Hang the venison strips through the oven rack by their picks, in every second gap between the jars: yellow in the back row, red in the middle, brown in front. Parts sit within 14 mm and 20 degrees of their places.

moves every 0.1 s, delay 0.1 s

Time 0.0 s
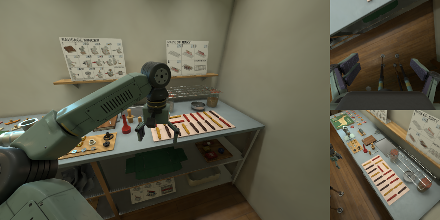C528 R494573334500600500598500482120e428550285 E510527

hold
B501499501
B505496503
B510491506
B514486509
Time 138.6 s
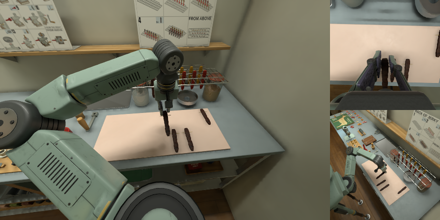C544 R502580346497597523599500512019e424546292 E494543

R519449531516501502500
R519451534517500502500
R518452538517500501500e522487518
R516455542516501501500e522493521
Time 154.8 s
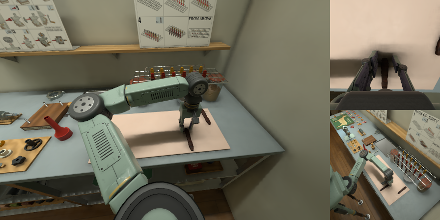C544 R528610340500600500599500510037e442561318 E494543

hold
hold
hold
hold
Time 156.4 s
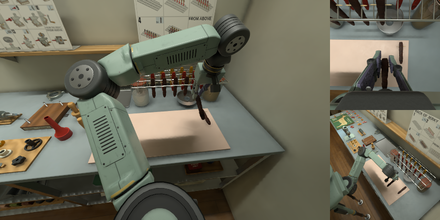C544 R539566357495593538599501510019e456534316 E494543

R514455542516500502500e525495510
R512462546515500502500e523493507
R509468547514500501500e521500510
R506478540511500501500e516506510
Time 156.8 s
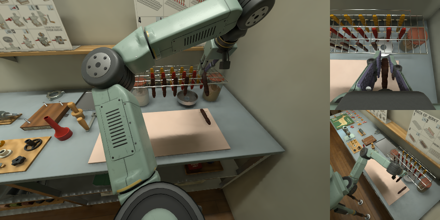C544 R545547375493582557599501511019e468529319 E494543

R503487531507500501500
R501494519504500500500
R500498509
R500500503501501500500
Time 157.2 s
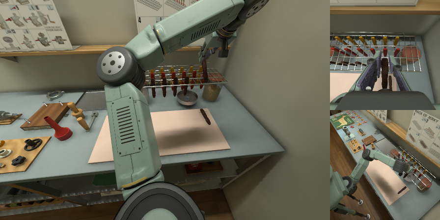C544 R547540388493575566599500511019e473530322 E494543

hold
hold
hold
R499500507506500501500e498508504
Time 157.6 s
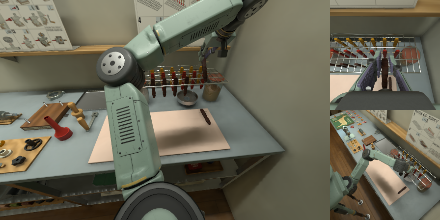C544 R547540389493574566599500510019e473530322 E494543

R498499513512499501500e495515507
R498500517516499501500e491513505
R497501518519500502500e490515505
R497505517520500502500e489521507
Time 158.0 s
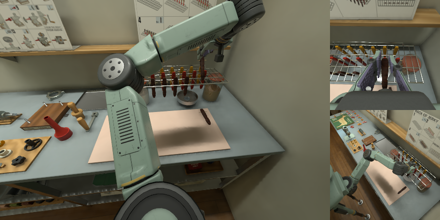C544 R547539395491561579599500511019e471535324 E494543

R498511513519500501500e488519505
R500522500516500501500e486516502
R502532488514500502500
R502538483513500502500
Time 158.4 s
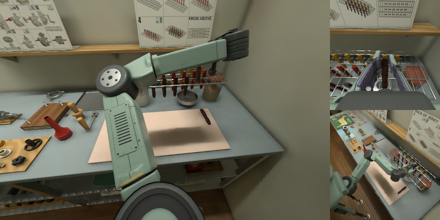C544 R546546397491538592599499511019e466542326 E494543

R502536482513500502500e494505499
R502532485510500501500e498503500
R501526489508500500500
R501519494504500500500
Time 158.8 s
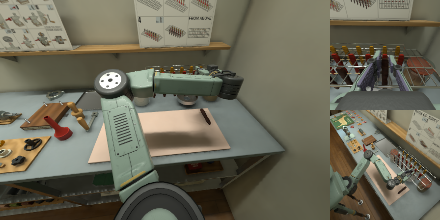C544 R547561391490520597599499510019e463545326 E494543

R501512497
R500506499
R500502500500500500500
hold
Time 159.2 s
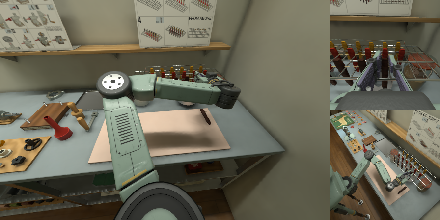C544 R547565389490518598599499510019e463547327 E494543

hold
R500500500500500500518
hold
hold
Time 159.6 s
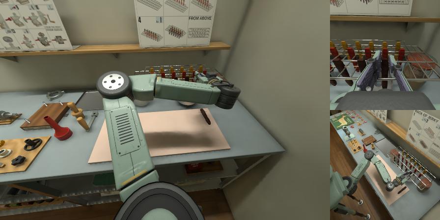C544 R547565389490518598599499510022e463547327 E494543

hold
hold
hold
R500499498
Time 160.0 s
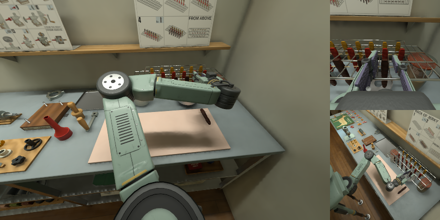C544 R547565389490518598599499510037e463547327 E494543

R502493488495500500500
R504487476490499499500
R506486469483499498500
R507490468478499498500e510496503
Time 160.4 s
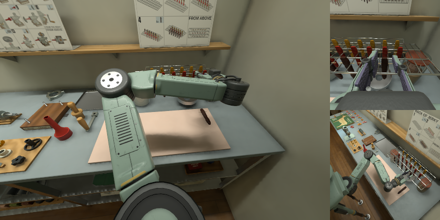C544 R548562382490528596599499511037e464545326 E494543

R508497472476499498500e513502507
R509505478475499498500e513496504
R509514484475499498500e512492501
R509520487476499498500e511498503
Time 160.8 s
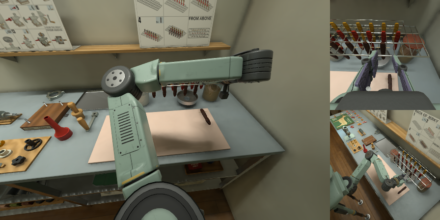C544 R552562371490560579599500512037e468544327 E494543

R510529492475499497500e509501504
R509537497474499497500e509507506
R508544503476499498500e508518510
R507552508476500498500e507519509
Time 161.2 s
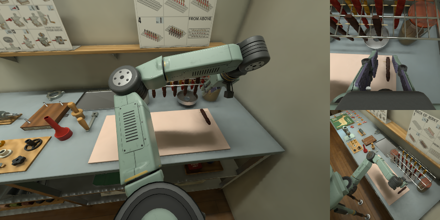C544 R555576368491585552599502514037e473544329 E494543

R505555513479500498500e506521509
R503551516483500498500
R502542514487500498500
R500529510492500499500
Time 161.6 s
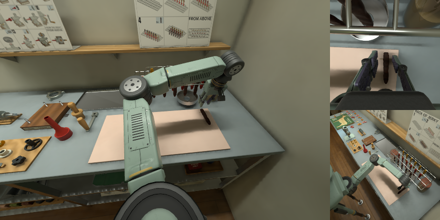C544 R558599374493597524599504513037e476554333 E494543

R499513505497500500500
R500504502
hold
hold
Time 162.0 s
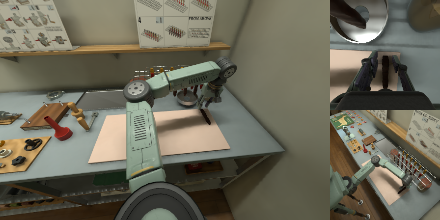C544 R558604376493598519599504513037e477559335 E494543

hold
R500507501
R501514502
R501514502
R500509501
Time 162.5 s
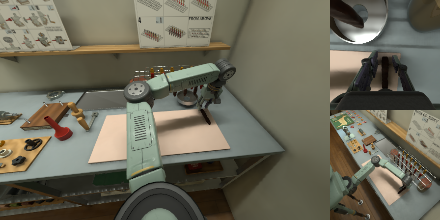C544 R558607376494598520599504513037e477560335 E494543

R500504500
hold
hold
R500500500500500499473
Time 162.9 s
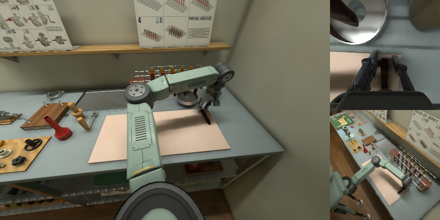C544 R558609376493598519599504513037e477561335 E494543

hold
hold
hold
hold
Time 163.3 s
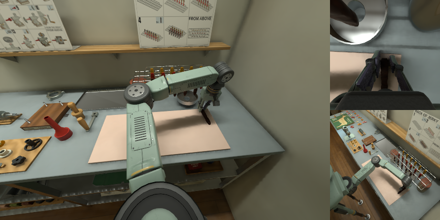C544 R558609376494598519599503513021e477562335 E494543

hold
R500498500
R501487495502500500500
R502472490504500501500
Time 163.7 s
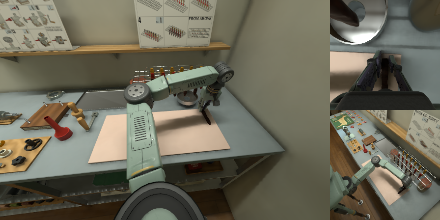C544 R558609376494598520599503513019e477561335 E494543

R503456486507500501500
R504445486509500501500
R505439490511501501500
R506438496512501501500e507469490
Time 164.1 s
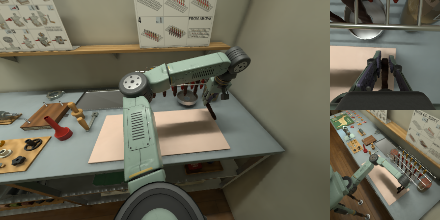C544 R559588371493595531599502513019e477551333 E494543

R506437501514501500500
R506439506514501501500
R505439514515501501500
R504442522515501501500
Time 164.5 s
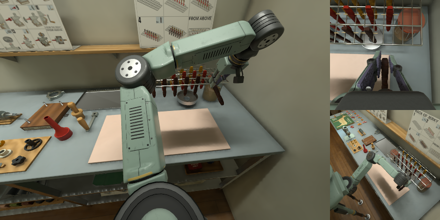C544 R562561372494586550599501512019e480536327 E494543

R501452532513501501500e512489496
R500463538511501501500e513502503
R499479534508500501500e510504504
R498489526505500500500
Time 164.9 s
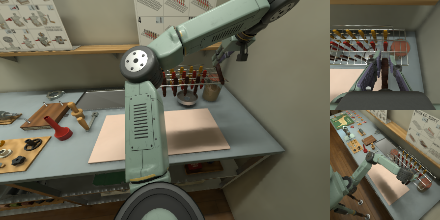C544 R563542386493577564599500511019e486530325 E494543

R498495515503500500500
hold
hold
hold
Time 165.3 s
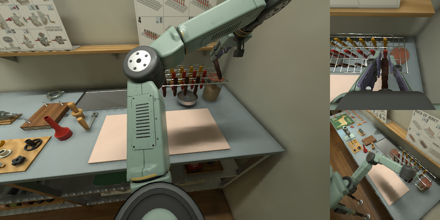C544 R562540391493574567599500511019e487531325 E494543

hold
R500500504506500501500e498506503
R500499508513500502500e495511506
R499499511517499503500e492509504
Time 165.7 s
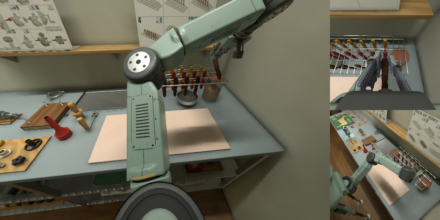C544 R562540392492570571599500511019e487531326 E494543

R499499512518499503500e493510504
R499500512519499503500e493515506
R499502512520499503500e492512505
R500503510520499503500e492506502
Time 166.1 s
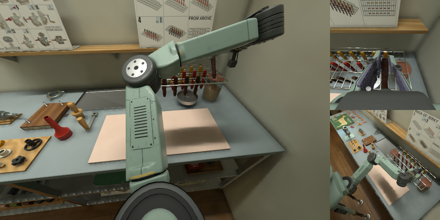C544 R562539397489547587599501512019e484537328 E494543

R500507507519499503500
R500520501515500502500
R501532493510500501500
R501537487506500501500
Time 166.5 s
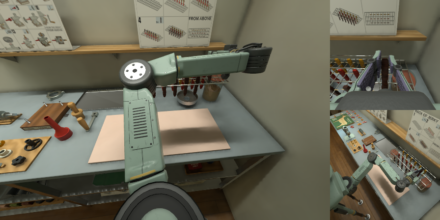C544 R562546399487523596599501513019e481540329 E494543

R502537485503500501500e500507503
R502534486502499500500
R501528489
R501519493500500500500
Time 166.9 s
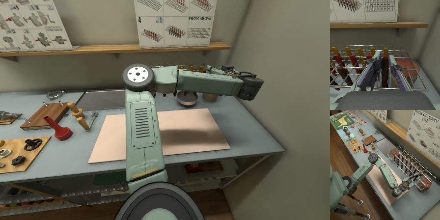C544 R562561393486517597599501514019e481543331 E494543

R501512496
R500507498
hold
hold
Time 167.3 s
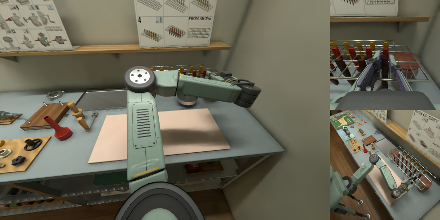C544 R563566391486517598599501514019e481545332 E494543

hold
R500500501500500500518
hold
R500500500
hold
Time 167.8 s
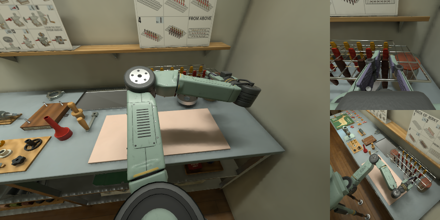C544 R563566391486518597599501514027e481545332 E494543

hold
hold
R500495494
R498487483498500500500
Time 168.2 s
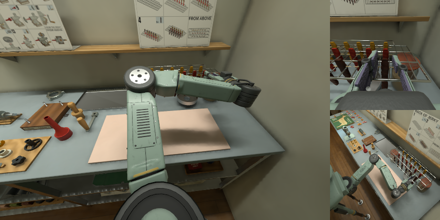C544 R563566391486518597599501514037e481545332 E494543

R492476473492500499500
R483465468485501498500e481487489
R476459469480501497500e476489488
R472460474477501497500e478490488
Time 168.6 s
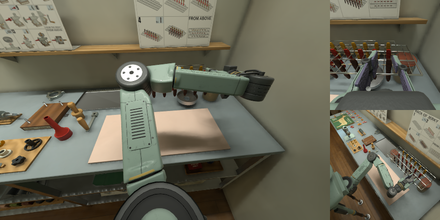C544 R559556381487529595599501513037e476541329 E494543

R471463479477501497500e483492490
R471466483478500497500e488493492
R476473488482500497500e491490491
R483480492487500498500e492484487
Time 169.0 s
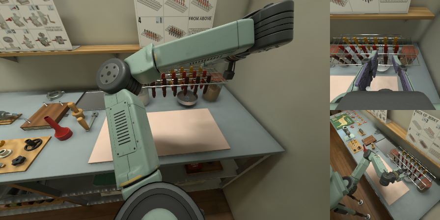C544 R547540371491559581599501511037e468537324 E494543

R489488496492500499500e494485488
R495495498
hold
hold
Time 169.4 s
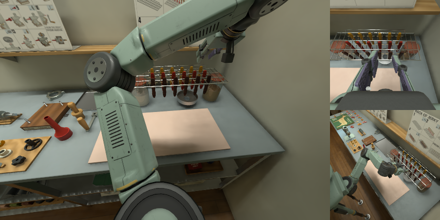C544 R541534369493569572600500510037e465532320 E494543

hold
hold
hold
hold
